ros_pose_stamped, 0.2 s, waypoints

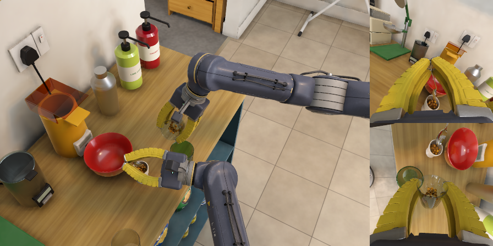R 830 5 142, 32 28 -91, 95 -13 29, 49. L 867 181 191, 96 28 2, 24 -83 50, 0. Camera 509 535 960, 29 -55 -78, -89 -46 0
right_pose: {position: {x: 0.8299, y: 0.0045, z: 0.1416}, orientation: {x: 0.719, y: 0.660, z: 0.216, w: 0.005}}
right_gripper: {position: 0.0490}
left_pose: {position: {x: 0.8666, y: 0.1808, z: 0.1913}, orientation: {x: 0.645, y: 0.277, z: 0.708, w: 0.084}}
left_gripper: {position: 0.0002}

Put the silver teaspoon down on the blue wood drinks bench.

right_pose: {position: {x: 0.8307, y: -0.0182, z: 0.1306}, orientation: {x: 0.744, y: 0.603, z: 0.284, w: -0.032}}
right_gripper: {position: 0.0442}
left_pose: {position: {x: 0.8561, y: 0.1887, z: 0.1806}, orientation: {x: 0.658, y: 0.379, z: 0.644, w: 0.092}}
left_gripper: {position: 0.0000}
